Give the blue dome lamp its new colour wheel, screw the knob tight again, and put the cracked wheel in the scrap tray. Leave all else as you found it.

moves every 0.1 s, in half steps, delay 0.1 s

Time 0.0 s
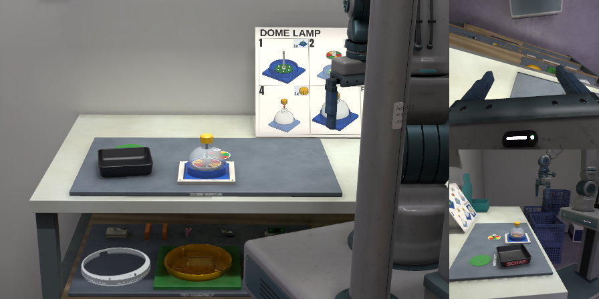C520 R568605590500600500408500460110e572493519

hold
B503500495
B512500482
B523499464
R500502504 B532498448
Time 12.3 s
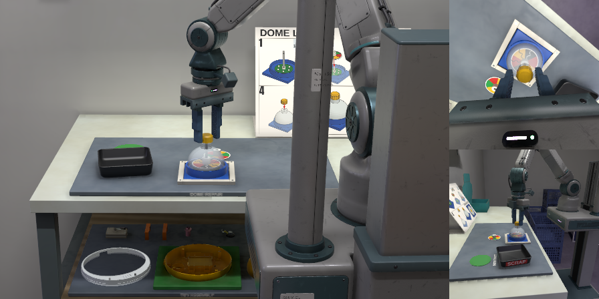C520 R493630637499600501411500455038e554518601

R502500500498610500500
R500498500498610500500
R500500500500610500500
R500498500500610500500
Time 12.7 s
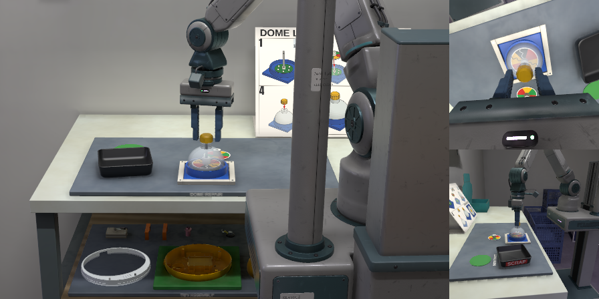C520 R493630637499600501407499536038e547515595

R500498498500610502500e478492480
R500500500500610502500
R502500500500610500500
R498500500500610500500
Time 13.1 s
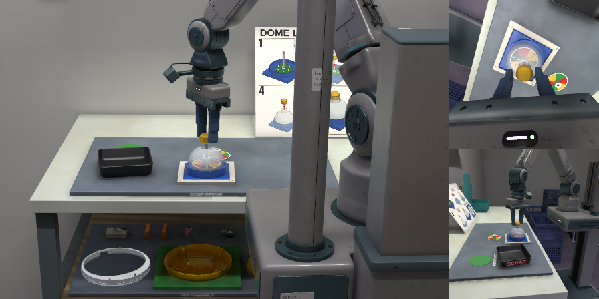C520 R493630637499600501464499593038e542513590

R498500500500610500500
R502500500500608500500
R502500500500594502500e483498487
R500500500500576502500
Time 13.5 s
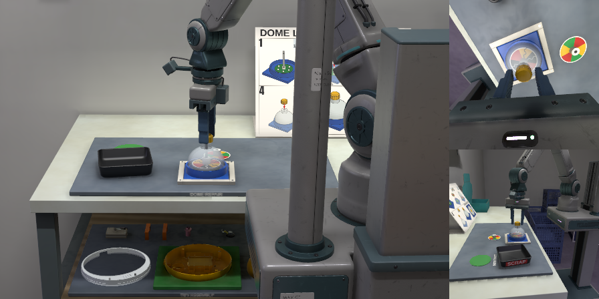C520 R493630637499600501541500591038e536513586

R502498502500544500500
hold
R500500500500502500500
hold
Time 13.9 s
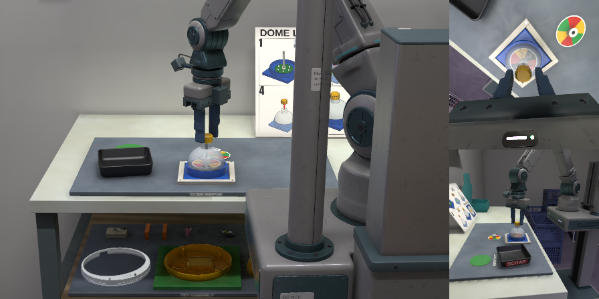C520 R493630637499600501558500581038e535513585

R500500498500500500462
hold
R500500500
hold
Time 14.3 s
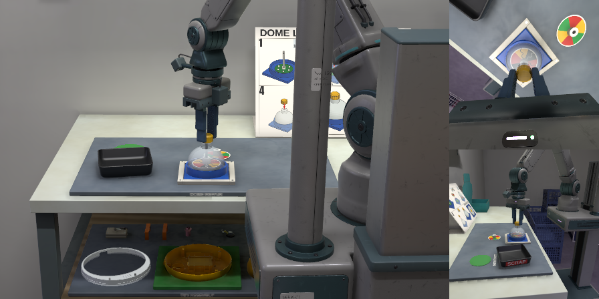C520 R493630637499600501559500581026e535513585

R500500500500494500500
R502500500500468500500
R502500500500438500500
R502500500500412498500
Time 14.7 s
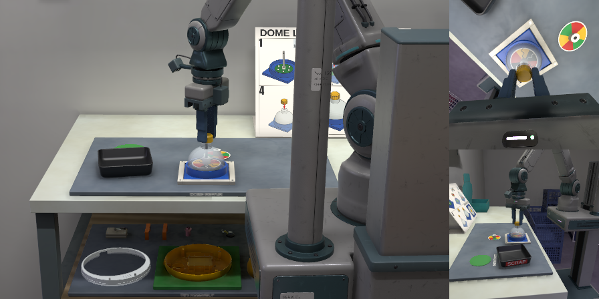C520 R493630637499600501537500593026e537513586

R500500500500396498500
R500500500500392498500
R502500500500390500500
R502500500500390500500
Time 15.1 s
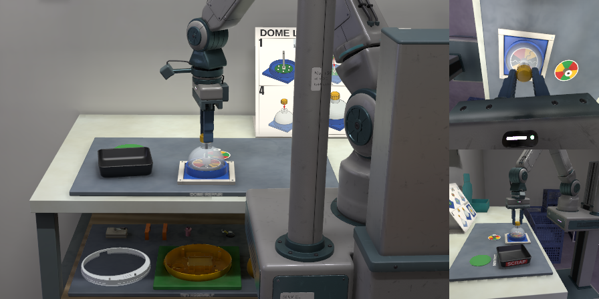C520 R493630637499600500459499591026e542513590

R500500500502390498500
R500500500502390498500
R500500498500390500500
R502502498500390500500e534512527
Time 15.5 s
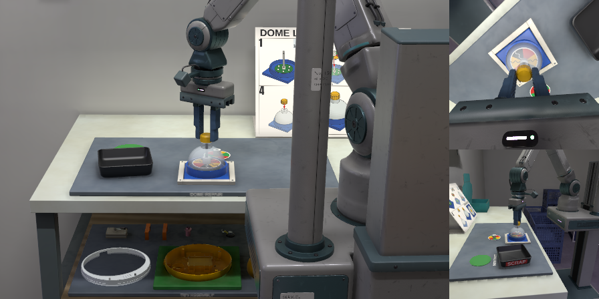C520 R493630637499600501402499521026e547515595

R502502500500390500500
R502502500500390500500
R500502498500390498500
R500502498500390498500
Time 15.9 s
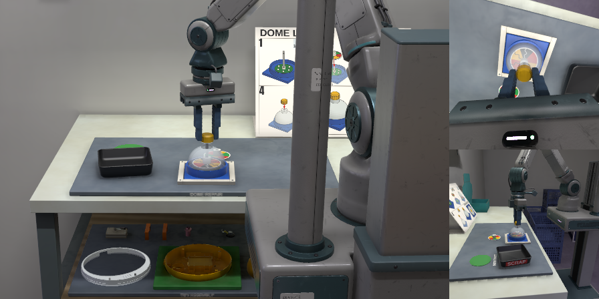C520 R493630637499600501413500450026e554517600

R502502500500390500500e534520529
R502502500500390500500
R502502500500390500500
R500502498500390500500
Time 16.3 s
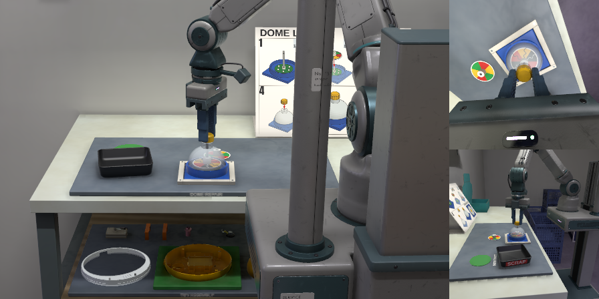C520 R493630637500600500489500401026e560522606

R500502498500390500500e534528529
R502502500500390500500
R502502500500390500500
R500500500500390500500
